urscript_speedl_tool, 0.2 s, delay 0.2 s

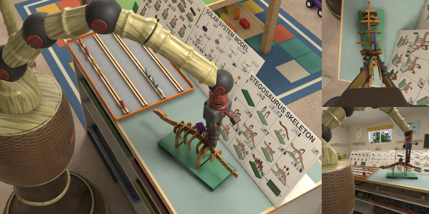R 179 1288 1025, 0 100 -1, 72 1 69, 13. Camera 1466, -1 74 67, 100 1 0

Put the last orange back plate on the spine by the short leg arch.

speedl(in_tool([-0.005, 0.000, -0.040, 0.00, 0.00, 0.00]), a=5)
rq_move(230)
